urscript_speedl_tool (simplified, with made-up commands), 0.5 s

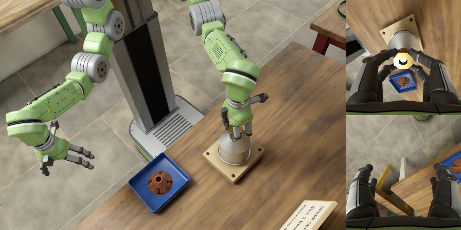R -454 785 387, 0 100 0, 100 0 9, 126, tips 18 -74 147, 18 74 147, -18 74 147, -18 -74 147. L 94 761 460, 0 100 1, 30 1 -95, 20, tips 19 17 146, 18 -19 146, -18 -19 146, -18 18 146. Base. Camera 943, -11 81 57, 99 14 0

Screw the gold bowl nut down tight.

right: speedl(in_tool([0.000, 0.000, 0.000, 0.00, 0.00, 0.00]), a=5)
right: rq_move(0)
right: set_thumb([0.000, 0.000, 0.000])
right: set_index([0.000, 0.000, 0.000])
right: set_middle([0.000, 0.000, 0.000])
right: set_ring([0.000, 0.000, 0.000])
left: speedl(in_tool([0.000, 0.000, 0.001, 0.00, 0.01, 1.36]), a=5)
left: rq_move(244)
left: set_thumb([0.000, 0.000, 0.000])
left: set_index([0.000, 0.000, 0.000])
left: set_middle([0.000, 0.000, 0.000])
left: set_ring([0.000, 0.000, 0.000])
set_base([0.000, 0.000, 0.000])
